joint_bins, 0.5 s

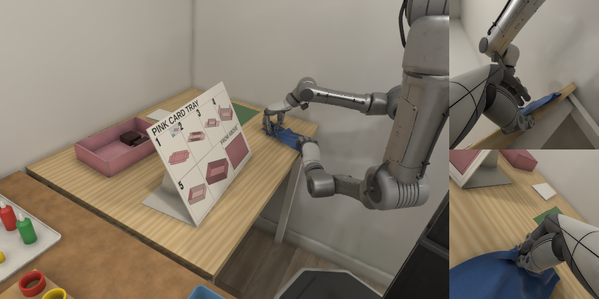R joints 12 15 -29 88 23 -55 -7, 583 -136 17, 0 0 -100, 80 60 0, 0, tips 17 42 135, 26 55 136, 6 55 136, -11 52 132. L joints -9 -6 -44 59 -2 41 -8, 412 -132 8, 66 -57 -50, -38 32 -87, 27, tips 15 -27 134, 25 -71 135, 7 -70 136, -12 -73 131. Torso joints 940. Base. Camera -43 835 630, 57 -62 -54, -70 -71 7

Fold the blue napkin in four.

128 128 128 128 128 128 128 1 128 128 128 128 128 128 128 128 128 128 128 128 128 128 128 128 128 128 128 27 129 123 129 128 135 128 128 136 128 128 133 128 128 128 128 128
